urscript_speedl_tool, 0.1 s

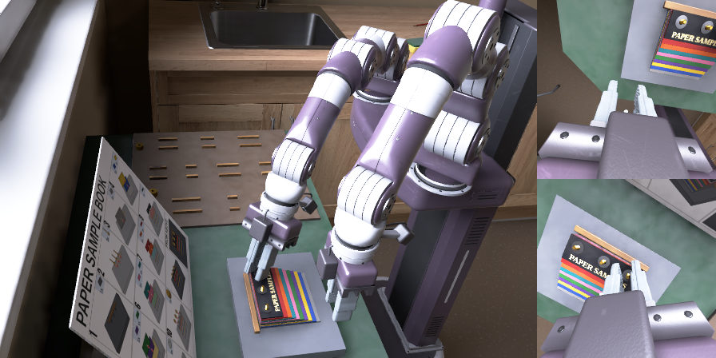R 35 684 653, -21 94 -26, -77 0 63, 16. L 166 620 526, 0 100 0, -19 0 98, 28. Base. Camera 1555, 5 59 81, 100 -8 0

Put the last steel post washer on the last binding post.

speedl(in_tool([-0.002, -0.004, 0.001, 0.00, 0.00, 0.00]), a=5) # right
rq_move(179) # right
speedl(in_tool([0.000, 0.000, 0.000, 0.00, 0.00, 0.00]), a=5) # left
rq_move(180) # left
set_base([0.000, 0.000, 0.00])
